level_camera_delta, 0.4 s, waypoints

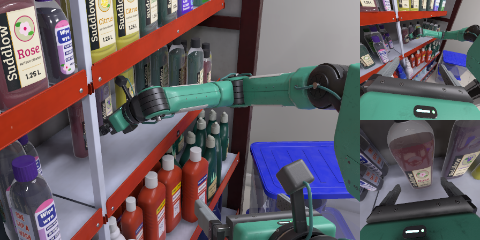R -232 553 1003, -78 53 32, 37 0 93, 110. L 86 349 413, -26 29 92, 97 10 24, 110. Camera 1713, 0 47 88, 100 0 0

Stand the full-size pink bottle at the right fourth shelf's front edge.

R441499525500498500500 L500500500500500500500
